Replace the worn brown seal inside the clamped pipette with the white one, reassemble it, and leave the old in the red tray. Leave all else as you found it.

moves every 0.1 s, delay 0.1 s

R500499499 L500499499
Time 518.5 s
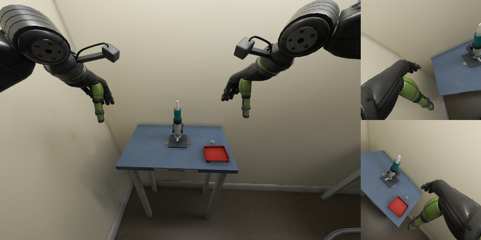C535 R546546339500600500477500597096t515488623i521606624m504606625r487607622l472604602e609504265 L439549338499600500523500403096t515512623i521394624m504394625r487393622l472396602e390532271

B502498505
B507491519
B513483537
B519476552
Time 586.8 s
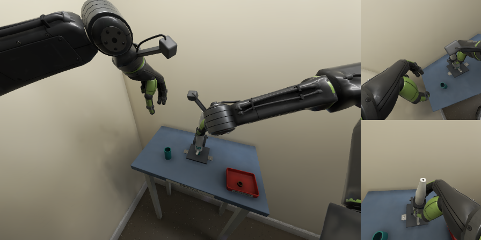C535 R524582348464587534569500572033t514523624i524570625m506571626r489543556l478542551e593515299 L482546339500600500471500404051t515487624i523420625m506420625r490460566l479461559e410518279

R501498501500468500500t500496500i500504500m500504500
R502500502500458500500t500493500i500507500m500507500r500498502l500499501e546526472
R502500502500460500500i500505500m501507499r500498506l500499503e532513473
R500499501500467500500t501496500m501503499r500500505l500499503e516501481
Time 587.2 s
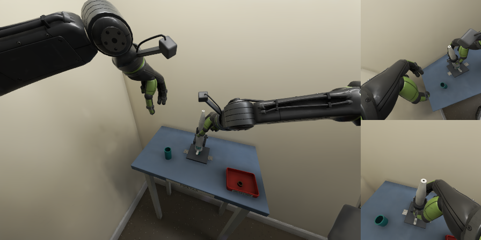C535 R524581349453587516533500595042t514519624i523575625m505576626r490542556l478542551e608523291 L482546339500600500471500404051t515487624i523420625m506420625r490460566l479461559e410519279

R499499501500472500500t501499500r500500503l501498506
R499500502500473500500m500499500r500500502l501499503e505504496
R500499502500474500500r500500502l500500503
R500498502501474500500r500500502l500500502
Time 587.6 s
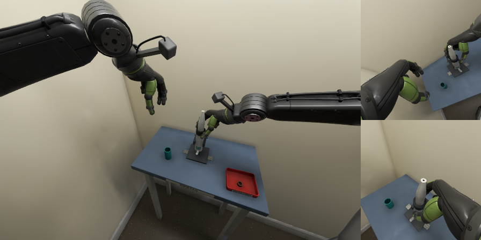C535 R523582349450587493487501599049t515515624i523578625m506579625r490541562l478539557e613524286 L481546339500600500471500404051t515487624i523420625m506420625r490460566l479461559e410519279

R499499501500474500500r500500502
R499500501500474500500r500500502
R498500501500469499500l501500501
R497499500500464499500r500500501
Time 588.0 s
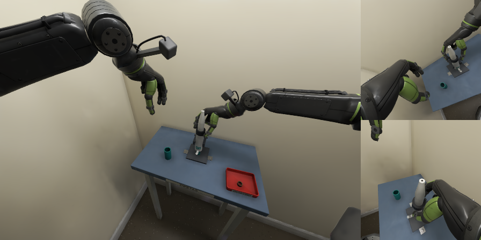C535 R524581350456586475451500587049t515515624i523578625m506579625r490541564l478539559e613532290 L481546339500600500471500404051t515487624i523420625m506420625r490460566l479461559e410519279

R496499500500464501500r500499501
R497499500500471501500e478503523
R498498499501479501500
R498498498501490500500
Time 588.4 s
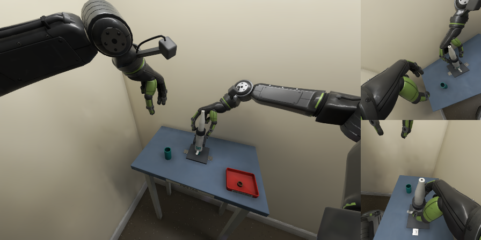C535 R523581350473586457415501553049t515515624i523578625m506579625r490540566l479539559e605536301 L481546339500600500471500404051t515487624i523420625m506420625r490460566l479461559e410519279

R499499498500497500500
hold
hold
R500499499t500505500i500495500m500495500
